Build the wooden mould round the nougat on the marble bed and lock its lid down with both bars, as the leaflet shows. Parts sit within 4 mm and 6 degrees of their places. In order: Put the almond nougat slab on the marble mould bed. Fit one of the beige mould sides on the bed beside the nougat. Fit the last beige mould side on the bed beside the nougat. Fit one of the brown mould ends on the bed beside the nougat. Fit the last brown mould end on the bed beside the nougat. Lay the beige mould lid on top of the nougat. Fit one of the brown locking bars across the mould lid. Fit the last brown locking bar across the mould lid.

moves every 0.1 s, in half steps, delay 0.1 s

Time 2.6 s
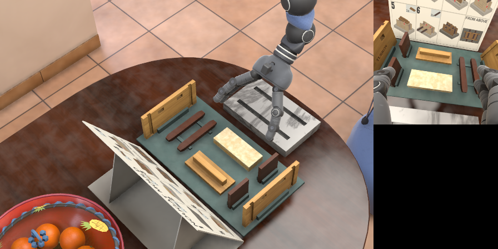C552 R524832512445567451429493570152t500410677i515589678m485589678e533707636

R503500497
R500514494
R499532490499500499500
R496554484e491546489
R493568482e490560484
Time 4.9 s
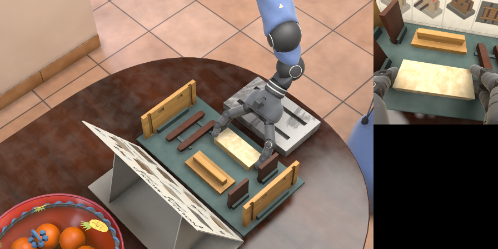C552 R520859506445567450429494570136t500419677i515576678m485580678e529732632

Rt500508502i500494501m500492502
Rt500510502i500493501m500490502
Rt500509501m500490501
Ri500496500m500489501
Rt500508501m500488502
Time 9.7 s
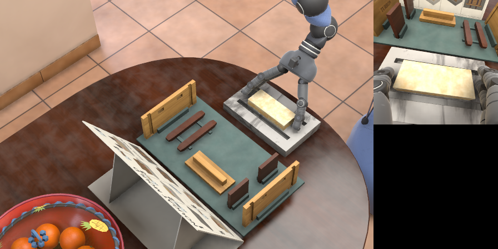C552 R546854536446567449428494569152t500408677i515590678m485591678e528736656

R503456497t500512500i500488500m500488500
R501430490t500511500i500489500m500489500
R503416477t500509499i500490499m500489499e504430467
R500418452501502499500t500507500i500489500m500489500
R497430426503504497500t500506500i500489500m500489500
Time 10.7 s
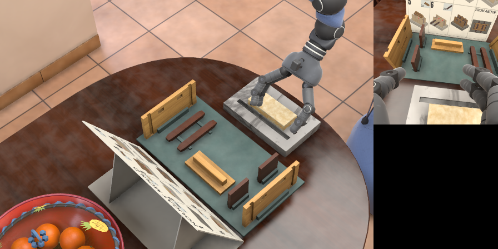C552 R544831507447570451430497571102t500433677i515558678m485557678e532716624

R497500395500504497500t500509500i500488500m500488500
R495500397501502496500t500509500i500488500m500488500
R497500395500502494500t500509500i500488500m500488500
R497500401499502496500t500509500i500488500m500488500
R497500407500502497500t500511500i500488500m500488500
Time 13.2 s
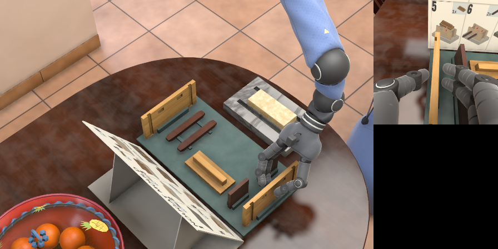C552 R539844464449573454433500574020t500478676i515521678m485521678e541731592

Rm500495500
Rt500505500i500495500m500495500
Rt500505500m500495500
Rt500505500i500496500m500495500
Rt500499500i500495500m500498500
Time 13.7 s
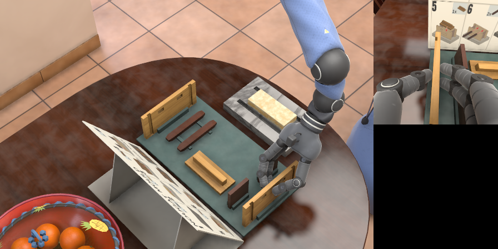C552 R539844464449573454433500574009t500484677i515516678m485515679e541731592

Rt500504498i500497499m500496498
Rt500512495i500492497m500491496
Rt500521491i500488494m500486494
Rt500521490i500486493m500485493
Rt500521490i500485493m500484493
R503494500
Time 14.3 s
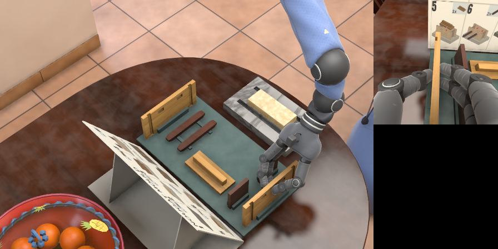C552 R539844464449573454433500574006t500485676i515514677m485514678e541731592

R503478500t500520491
R503456500
R503426500e501456507
R503406500500502500500e506438506
R504404513500508500500e507440504
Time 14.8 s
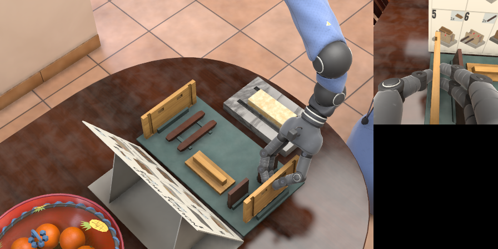C552 R539833464449572454433501574006t500485676i515514677m485514678e541721594

R509418525501516499500
R509454542501526499500
R513484552501534499500
R516502558503538500500e532462453
R516504558503540500500e551430438
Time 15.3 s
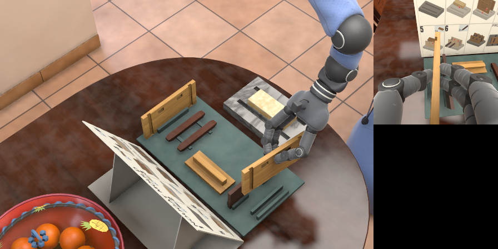C552 R541820475442574465450502587006t500486676i515514677m485514678e545710590

R514500559503540500500e559422435
R513500561503540500500e562424440
R513502564504538499500e565428443
R513502561504538499500e566434445
R513500561503540497500e568440446
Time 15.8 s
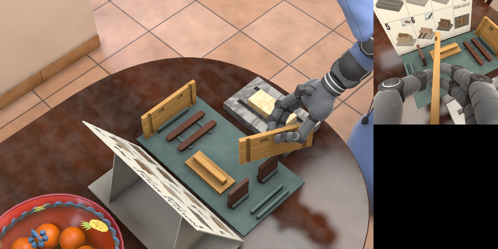C552 R544821493434574489486501599006t500486676i515514677m485514678e562689575

R513502561503540497500e562450455
R513500564503540497500e541474467
R513500561504538499500e531486474
R512502562503540497500e532484476
R512502562501540499500e524490482
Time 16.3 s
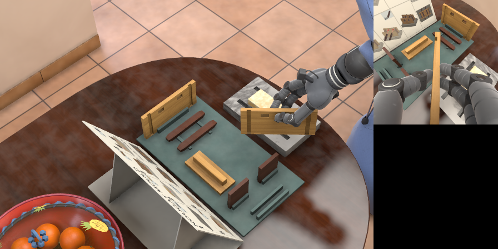C552 R547822508436576511517500599006t500486676i515514677m485514678e573680567

R512500562501538499500e523488483
R510500561503538497500e518490487
R510500561503538497500e501502496
R512502562501540499500e501500499
R510502564501540499500e510492496
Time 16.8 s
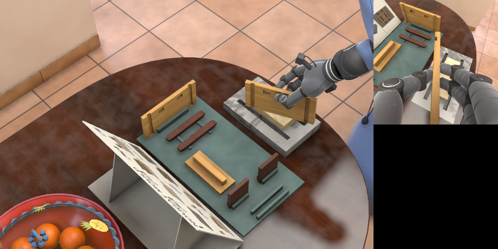C552 R550823525444577532549499587006t500486676i515514677m485514678e577677566

R512504562503538497500e497500503
R510506558503536497500e477514514
R509512554501534499500
R504522535501522499500
R504530516501510499500
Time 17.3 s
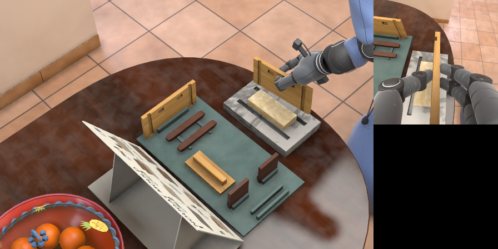C552 R553826541459577549574498567006t500486676i515514677m485514678e573679569

R504522504
hold
hold
hold
hold
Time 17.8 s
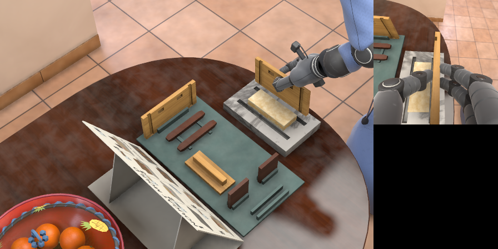C552 R553830542460577550576497565006t500486676i515514677m485514678e572681568

hold
R501502496
R501508493500498500500
R501520496
R503530500
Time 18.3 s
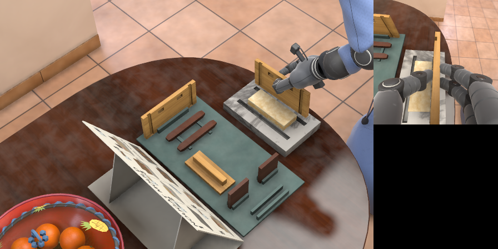C552 R553833541460577550575497565006t500486676i515514677m485514678e571684567

R503530500
R503522500
R501514501
R500508503501500501500
R500508500503500503500
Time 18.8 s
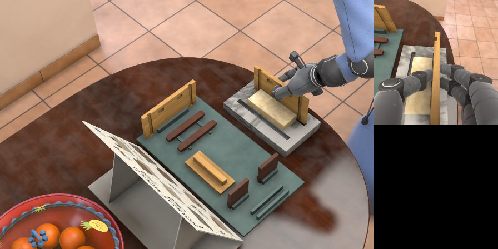C552 R552839542460577550576497565006t500486676i515514677m485514678e570689565

R504508496504500504500
R507512496504500504500
R508514494504500504500
hold
hold
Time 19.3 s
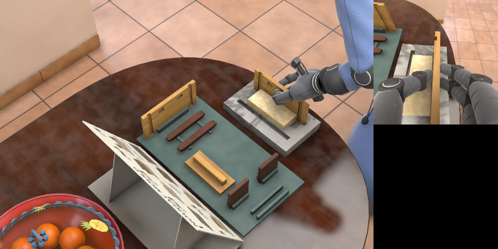C552 R553842541458573553576497565006t500486676i515514677m485514678e573693560

hold
R503500500t500515493i500488495m500488495
Rt500505498i500496499m500496499
Rt500499500i500501500m500501500
Rt500498500i500502500m500502500
Rt500497500i500503500m500503500
Rt500496500i500504500m500504500
Rt500493500i500506500m500506500
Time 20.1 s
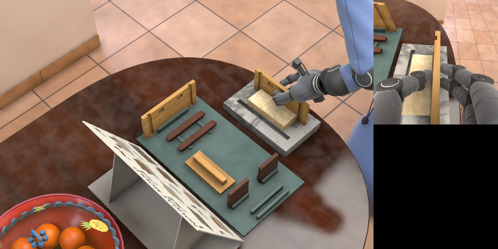C552 R553842541458574553576497565012t500482676i515517678m485517678e572693560

hold
Ri500503500
hold
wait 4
R501496501
hold
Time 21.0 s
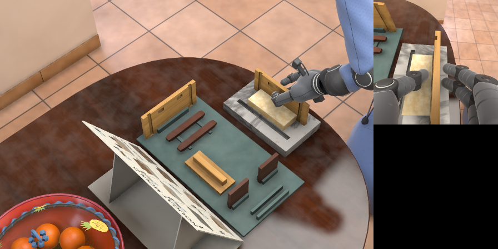C552 R553842541458574553576497565024t500476676i515522678m485522678e572693560

hold
hold
R501478501e508484500
R500454500e509466508
R492432500496504501500e499450530
R482428501490510501500e486448548
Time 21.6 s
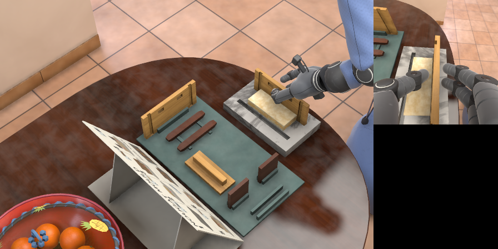C552 R553836541458574552576497565024t500476676i515522678m485522678e573686563

R465452502482518501500e469462562
R452482500475524503500
R445498499472526503500
R445498499470526502500
R449498500472524503500
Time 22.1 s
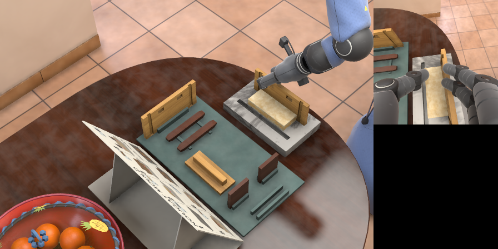C552 R541828541465583544587511549024t500476676i515522678m485522678e562680581

R449498500472524503500
R450498499470524502500
R448496499470526502500
R448498499472526503500e461510577
R448498499472524503500e463512574
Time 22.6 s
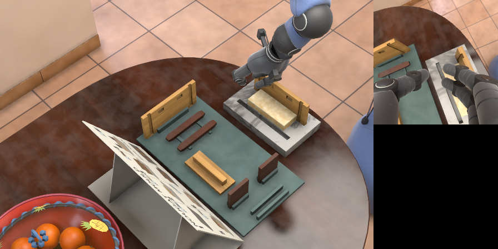C552 R527829540472592528595522522024t500476676i515522678m485522678e550682602

R450498499472524503500e463516579
R449498500470526504500e461524585
R450500499469526503500e452548594
R449498500470524502500e452556596
R449500500472524503500e464548585
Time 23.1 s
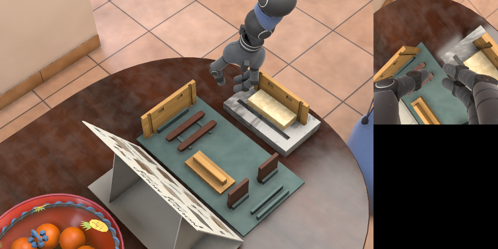C552 R512829540475596510596526492024t500476676i515522678m485522678e540690625

R450498499470524504500e473536578
R450500499470526504500
R450498499472526503500
R450498499472524503500
R449500500470524504500
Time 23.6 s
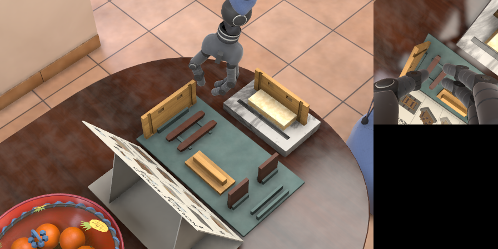C552 R497830539472595490589522461024t500476676i515522678m485522678e534698644

R449500500469524503500
R450500499469524503500e489540562
R453500499470524504500
R453498496470526504500
R455500497472524503500
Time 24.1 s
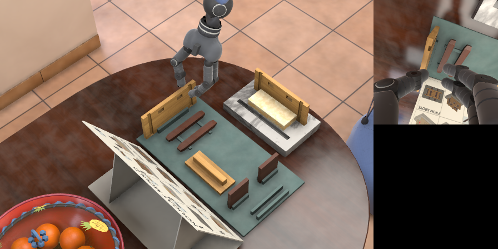C552 R482830539465589472577510437024t500476676i515522678m485522678e532708660

R456502499475522503500
R467500499480516503500
R480498497486512503500
R490496499492506503500
hold
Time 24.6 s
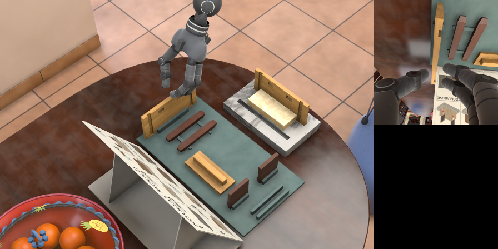C552 R474830539459584464567501426024t500476676i515522678m485522678e531715667

hold
hold
hold
hold
R504496499
R506496497
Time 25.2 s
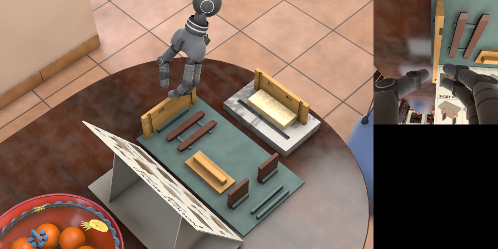C552 R474831539459584464567500426024t500476676i515522678m485522678e531715668

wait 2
R501498499
hold
R501504499e499504493
R499518499501502499500e497512492
R497532497e494524489
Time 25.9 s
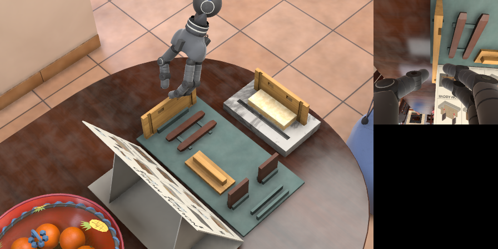C552 R473832539459584464566500425024t500476676i515522678m485522678e531716666

R497544494e493534487
R497542494e494530489
R499534496e496524490
R500518497
hold
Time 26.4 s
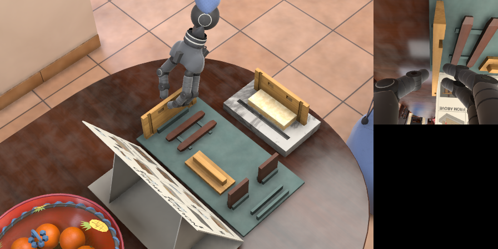C552 R472842538459584465566500425024t500476676i515522678m485522678e529721663

R503498500499500499500
hold
R503498500500500500500
Rt500504500i500496500m500495500
hold
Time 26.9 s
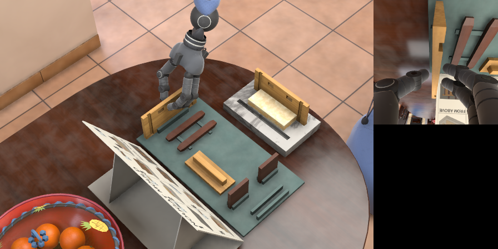C552 R472843538460584464566500425024t500476676i515522678m485522678e529721664

Rt500504500i500496500m500495500
Rt500504500i500495500m500495500
Rt500504500m500495500
Rt500504500i500495500m500495500
Rt500501500i500495500m500494500
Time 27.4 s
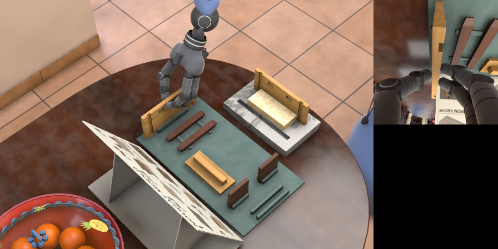C552 R472843538460584464566500425011t500482676i515516678m485515678e529721664

Rt500499500i500495500m500500499
Rt500504498i500498499m500496498
Rt500514495i500493497m500491496
Rt500521491i500488494m500485494
Rt500521490i500486493m500484493
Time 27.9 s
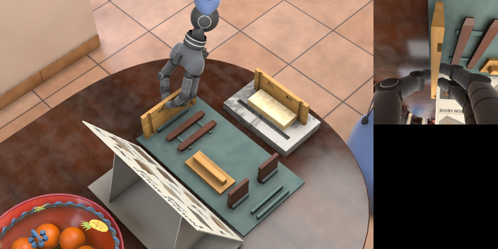C552 R472843538460584464566500425007t500483676i515513678m485513678e529721664

Ri500485493m500483493
Rt500520491
R503486500
R503466500
R504438499500498500500
